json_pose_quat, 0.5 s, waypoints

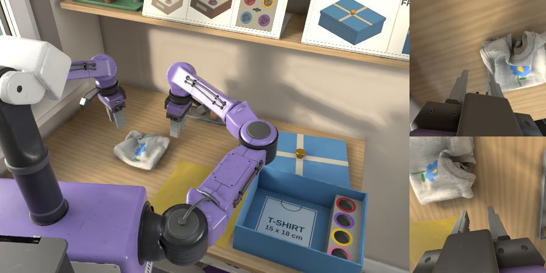R 578 -167 82, 3 10 -99, 95 -30 0, 39. L 602 43 86, 6 -6 -100, -74 -67 0, 39. Base. Camera -364 -311 841, 77 4 -64, 7 -100 1
{"right": {"position": [0.578, -0.167, 0.082], "rotation": [0.030, -0.807, -0.589, -0.041], "gripper": 0.039}, "left": {"position": [0.602, 0.043, 0.086], "rotation": [0.016, 0.913, -0.406, 0.039], "gripper": 0.039}, "base": [0.000, 0.000, 0.000]}

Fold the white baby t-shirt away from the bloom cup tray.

{"right": {"position": [0.573, -0.188, 0.086], "rotation": [0.032, -0.806, -0.589, -0.046], "gripper": 0.042}, "left": {"position": [0.594, 0.024, 0.086], "rotation": [0.012, 0.932, -0.361, 0.030], "gripper": 0.047}, "base": [0.000, 0.000, -0.001]}
